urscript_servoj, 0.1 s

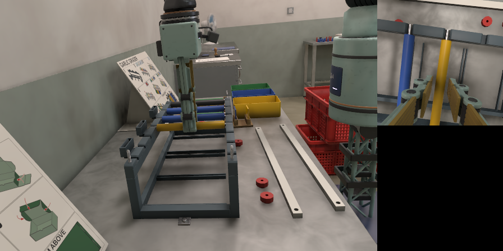R joints -41 52 87 0 41 41, 693 577 136, 0 0 -100, 0 100 0, 32. Torso joints 235. Base. Camera 599 1302 372, 13 -94 -32, -99 -10 -9
servoj([-0.7159, 0.9149, 1.5228, 0.0012, 0.7097, 0.7156])
rq_move(209)
set_torso([0.235])
set_base([0.000, 0.000, 0.0000])

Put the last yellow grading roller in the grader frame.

sync()
